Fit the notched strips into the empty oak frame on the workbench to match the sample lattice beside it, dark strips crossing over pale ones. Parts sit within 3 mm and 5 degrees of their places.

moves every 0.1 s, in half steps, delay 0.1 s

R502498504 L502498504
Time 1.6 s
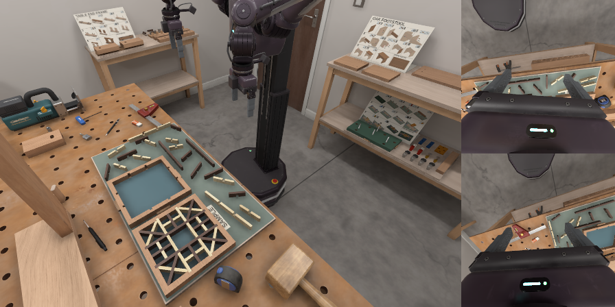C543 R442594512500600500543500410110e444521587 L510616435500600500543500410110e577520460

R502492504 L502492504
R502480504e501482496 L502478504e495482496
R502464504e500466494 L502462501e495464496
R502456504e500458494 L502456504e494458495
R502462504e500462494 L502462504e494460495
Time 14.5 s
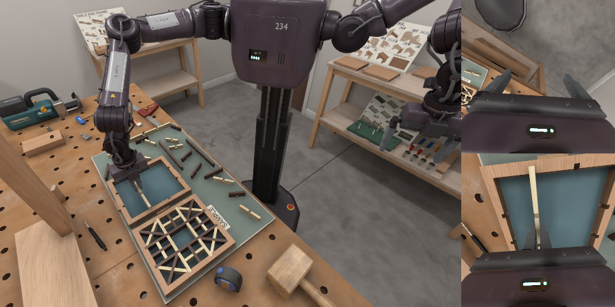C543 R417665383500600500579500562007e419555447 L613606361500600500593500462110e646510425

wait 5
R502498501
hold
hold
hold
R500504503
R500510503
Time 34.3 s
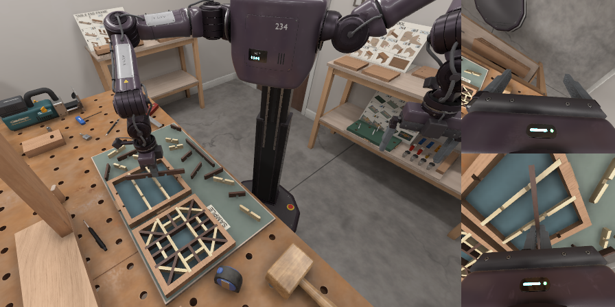C543 R430661395500600500480500598007e413556459 L613606361500600500593500462110e646510425

R494498458500464500500
R493498459499464502500
R496506468500464500500
R498510475500466500500
R498512485500474500500
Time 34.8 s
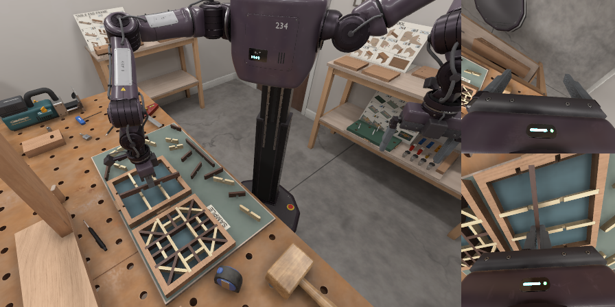C543 R429661383500600500448500585007e418555448 L613606361500600500593500462110e646510424

R497510492499482502500
R500506497499490502500
hold
hold
R500500503
R500504503500498500500
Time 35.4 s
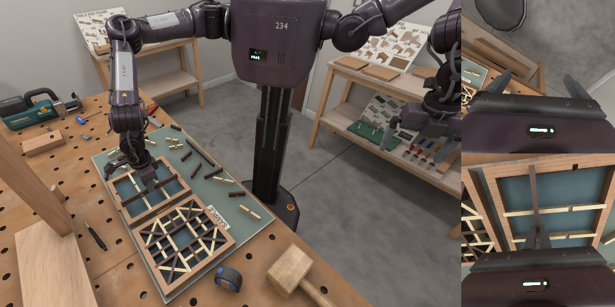C543 R429664381500600500438500579007e420555445 L613606361500600500593500462110e646510425

R500506503
R500506503
R500506503
R500506503
R499506504
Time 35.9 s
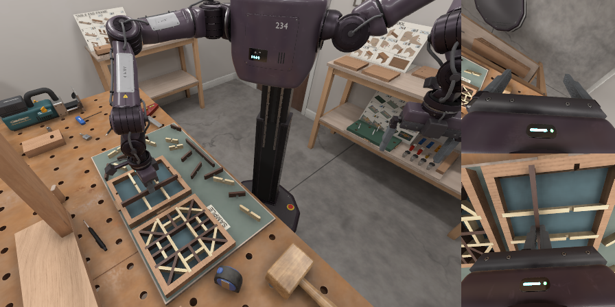C543 R429665381499600499438500578007e420556445 L613606362500600500593500462110e646510425

hold
hold
hold
hold
hold
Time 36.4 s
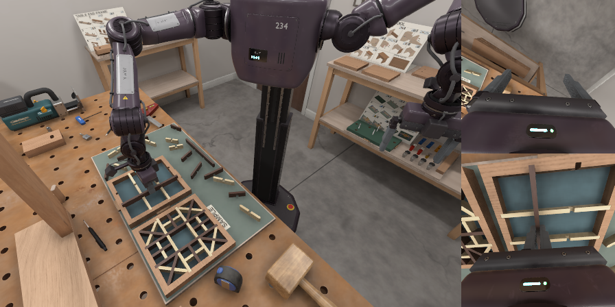C543 R429666381500600500438500578007e420557444 L613606361500600500593500462110e646510425

hold
R500498503
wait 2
R500504503
R500510503
R500512503
R500512503
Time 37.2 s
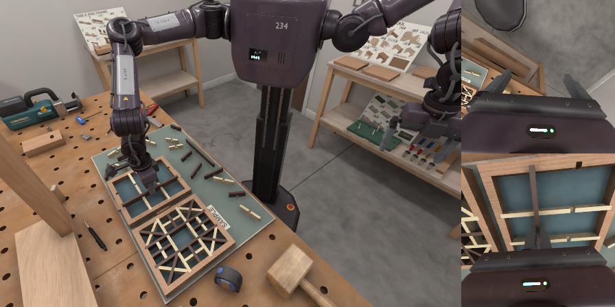C543 R429667381500600500438500578007e420557444 L613606361500600500593500462110e646510425

R500512503
R500508503
R500504503
hold
hold
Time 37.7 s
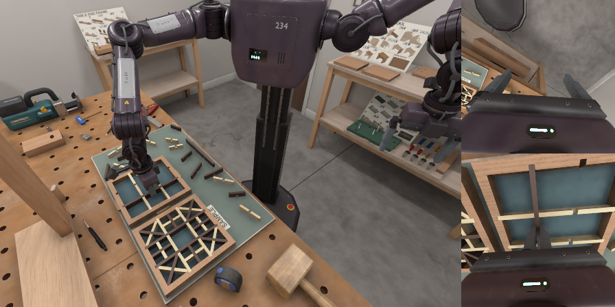C543 R429669381500600500438500578007e421559443 L613606361500600500593500462110e646510425

hold
R500502503499502502510
R500502503499502502507
hold
hold
hold
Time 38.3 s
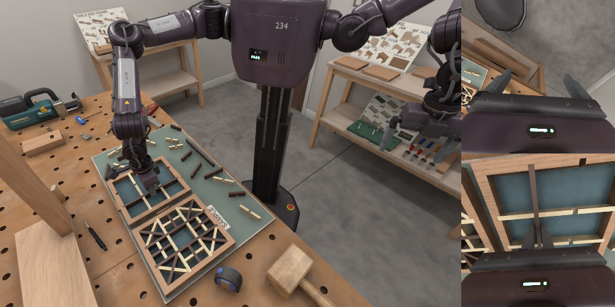C543 R429670381500600500438500579014e421559443 L613606361500600500593500462110e646510424

hold
R499494502
R499488502
R500482503
R500478503
R502476510500506500506
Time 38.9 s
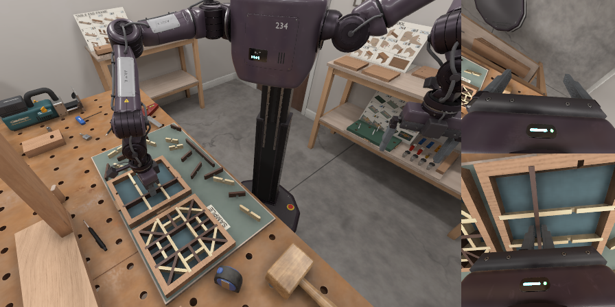C543 R429668381499600500438500579014e420558444 L613606361500600500593500462110e646510425

R508476518500516500500
R512480529500526500500
R518486540498534499500
R523492549500536497500
R525498556501536498500e485498532
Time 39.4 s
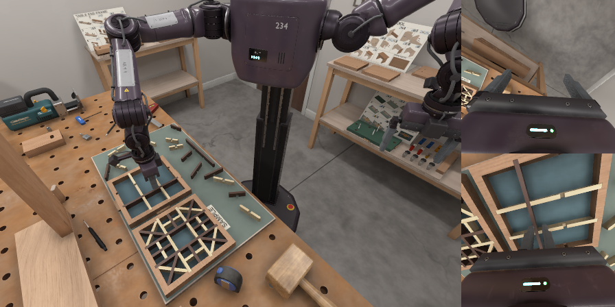C543 R432662387499600499454500589020e417556450 L613606361500600500593500462110e646510425

R527500558500536500500
R529500558500534500500
R529500558501534498500
R528500556501536498500
R527500558500536500500
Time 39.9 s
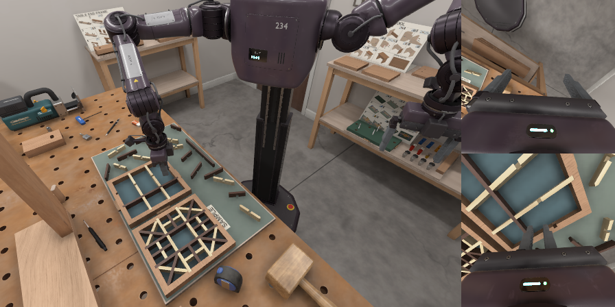C543 R439662402500600500486500599020e413557461 L613606361500600500593500462110e646510425

R528498559500536500500
R529498558500536500500
R528500556501534498500
R528500556501534498500
R528500556500536500500e495502530
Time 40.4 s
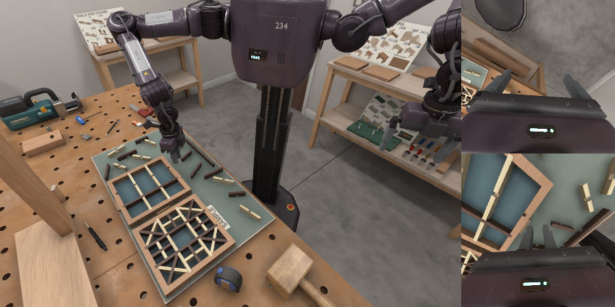C543 R447662417500600500520500598020e410559472 L613606362500600500593500462110e646510424

R528500559500536500500e498502530
R528500559500536500500e499502528
R528500556500536500500
R528498553501534498500
R523502549501534498500
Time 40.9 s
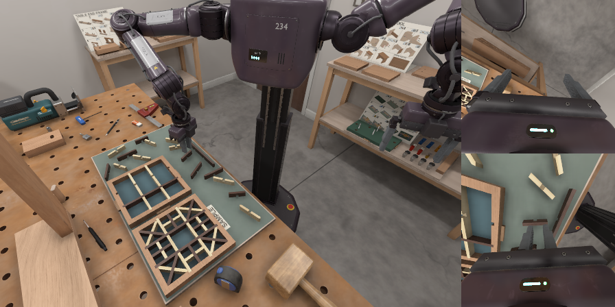C543 R455662433500600500553501585020e410560481 L613606362500600500593500462110e646510425

R518508540500536500500
R515512532500532500500
R511514520500524500500
R505510512500514500500
hold
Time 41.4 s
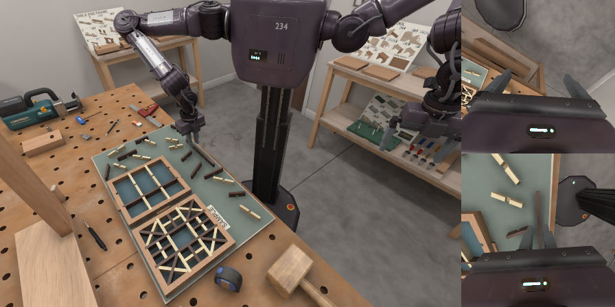C543 R460664442500600500576500565020e410562486 L613606362500600500593500462110e646510424

R500500503
hold
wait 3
R500502500
hold
hold
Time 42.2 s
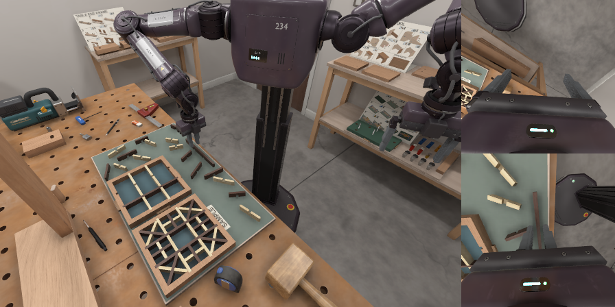C543 R460665442500600500577500564020e410562486 L613606362500600500593500462110e646510424

hold
R508504494
R516510485
R521512476
R524512473
R518514479
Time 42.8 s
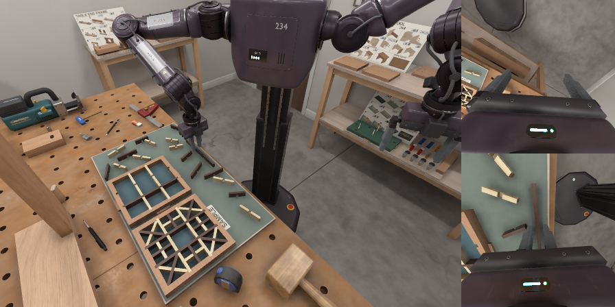C543 R463667439500600500577500564020e410563479 L613606362500600500593500462110e646510424

R511516491
R503510500
hold
hold
R500500503500500500480
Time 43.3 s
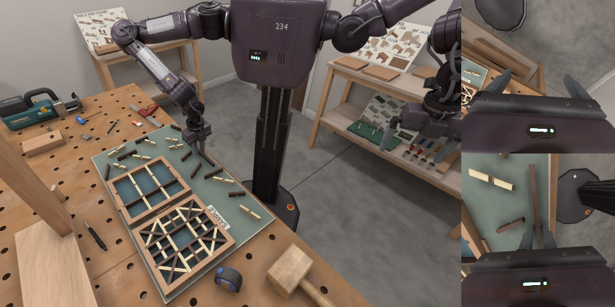C543 R465670436500600500577500564020e411566473 L613606362500600500593500462110e646510425

hold
R500500500
hold
hold
hold
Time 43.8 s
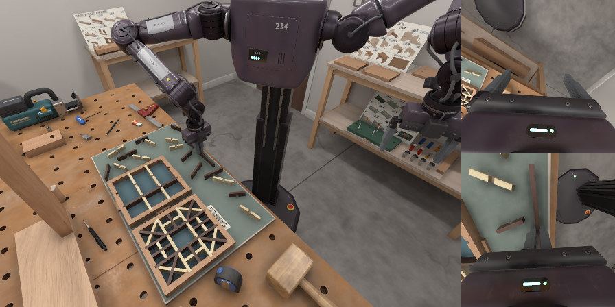C543 R465670436500600500577500564007e411566473 L613606361500600500593500462110e646510424

hold
hold
R500488503
R500476503e496486505
R500466503e496482505
R499464502500498500500e493482508
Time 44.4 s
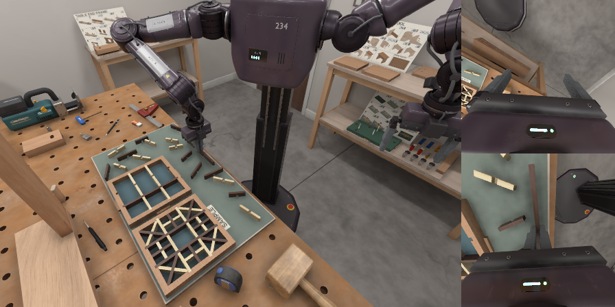C543 R465667436500600500577500564007e411564473 L613606361500600500593500462110e646510424

R491470495500488500500e498484506
R484478488500478500500
R475486480500470500500
R466490473500466500500
R461494469500464500500
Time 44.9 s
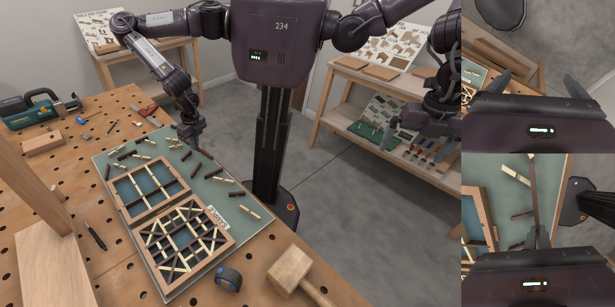C543 R461661432500600500564500577007e410560476 L613606361500600500593500462110e646510424

R458498466500464500500
R458500466499466502500
R459500465497466500500
R458498463500464500500
R456498465500464500500
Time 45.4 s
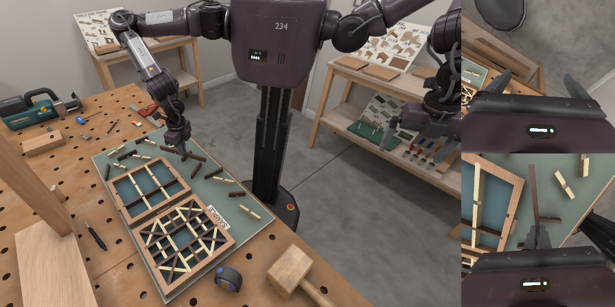C543 R450660422500600500534500594007e410559476 L613606361500600500593500462110e646510424

R458500466499464502500
R458500466499464502500e501488480
R459498465500464500500
R459498465500464500500
R458498466499464502500
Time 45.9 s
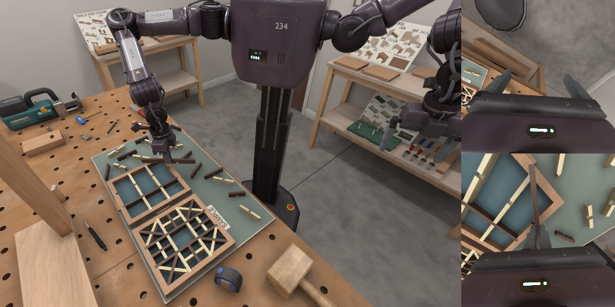C543 R438660412500600500500500600007e410556472 L613606361500600500593500462110e646510424

R456498465497466500500
R458498466498466499500
R458498466500464500500
R458500466499464502500
R462500467499464502500
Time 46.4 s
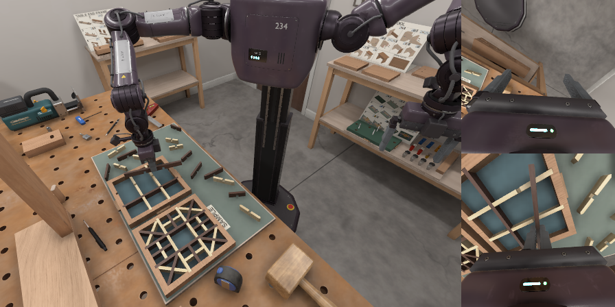C543 R426660402501600500467500594007e411555466 L613606362500600500593500462110e646510425

R469504475500464500500
R475510480500466500500
R482512487499474502500
R490510494499482502500e507498482
R496506499500490500500
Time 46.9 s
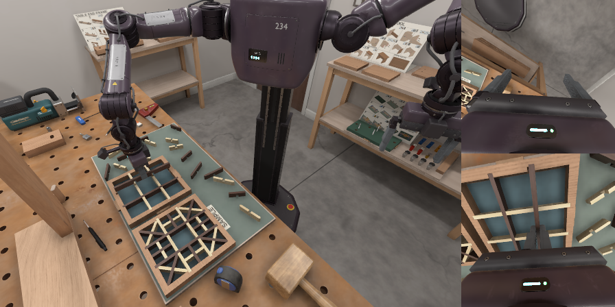C543 R419663395500600500440500580007e413555460 L613606361500600500593500462110e646510425

hold
hold
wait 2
R500502503499500502500
R500506503
R500506503
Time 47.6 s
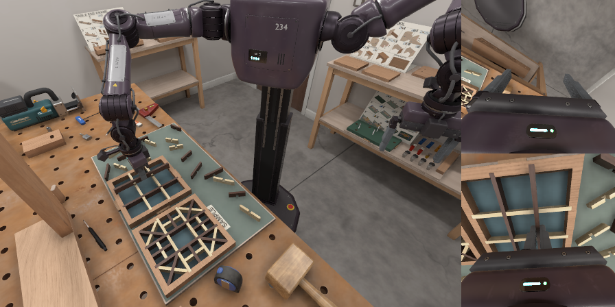C543 R419664395500600500438500579007e414555459 L613606361500600500593500462110e646511425

R502504501
R502506501
R500506503
R500504503
hold
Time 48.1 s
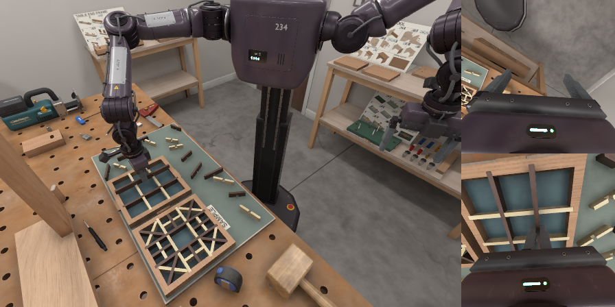C543 R419666395500600499438500578007e414556458 L613606361500600500593500462110e646511425

hold
hold
R500504503
R500510503
R502514501
R502514501
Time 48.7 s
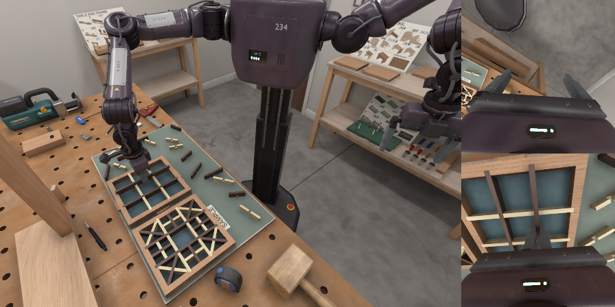C543 R419667395500600499438500579007e414557458 L613606362500600500593500462110e646511425

R500510503
R500508503
hold
hold
hold
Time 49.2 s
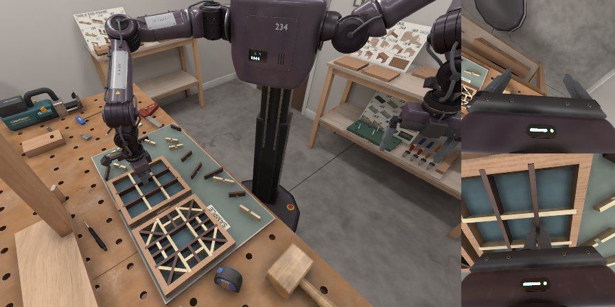C543 R419669395500600500438500579007e414558457 L613606362500600500593500462110e646511425

R500504503499500502510
R500504503499500502507
hold
hold
R500498500
R502490501
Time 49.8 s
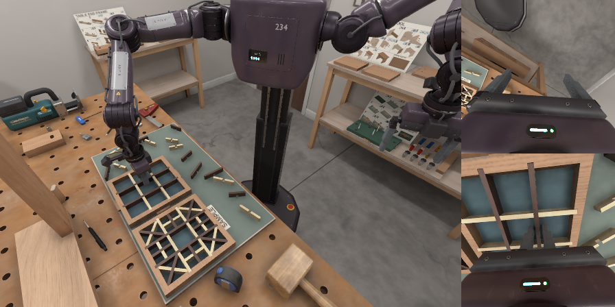C543 R419670395500600499438500579017e414558457 L613606361500600500593500462110e646511425

R500484503
R500480503
R500476506500502500506
R503476518501510498500
R508478536501520498500
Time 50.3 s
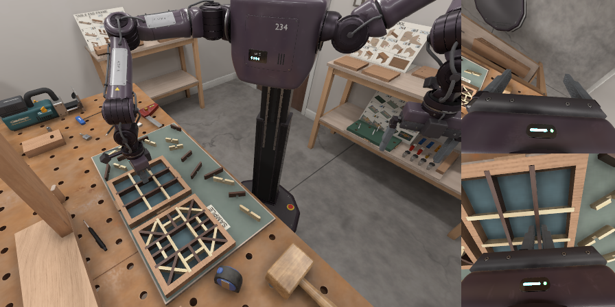C543 R419666395499600499439500579014e414556459 L613606362500600500593500462110e646511425

R514484557500528500500
R516490573500532500500
R517494584500534500500e488498572
R519498591500534500500e491500577
R522500593500532500500e495506578
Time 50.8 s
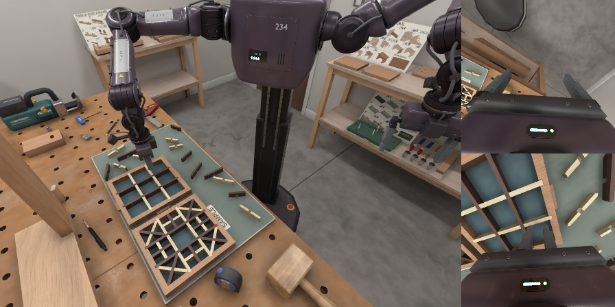C543 R422662411500600499461500592020e410556475 L613606362500600500593500462110e646510425

R522500593501532498500e503510582
R522500591501532498500e506510585
R523500592501532498500
R523500592500534500500
R520500587500534500500
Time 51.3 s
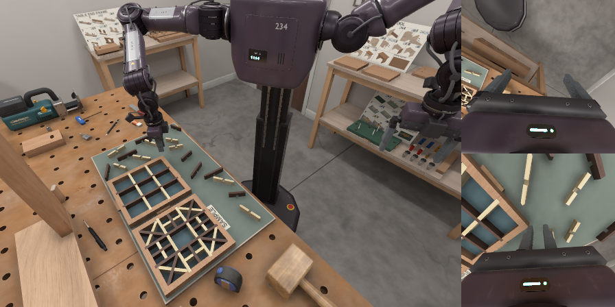C543 R428662436500600500492500600020e411558499 L613606362500600500593500462110e646510425

R516506573501532498500
R512510556501530498500
R508512539500526500500
R507512525500518500500
R504508511
